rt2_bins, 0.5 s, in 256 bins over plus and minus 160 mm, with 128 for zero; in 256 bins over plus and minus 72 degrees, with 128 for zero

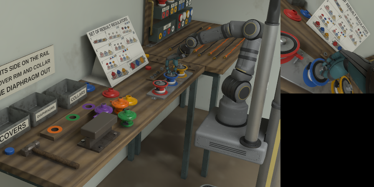R 429 -154 75, 0 0 -100, 98 -20 0, 12, tips 13 26 104, 20 50 105, 5 50 105. Base. Camera -240 1667 850, 38 -82 -42, -90 -44 4

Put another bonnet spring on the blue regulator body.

0 132 124 155 128 128 128 168 128 119 128 128 137 128 128 139 128 128 128 128
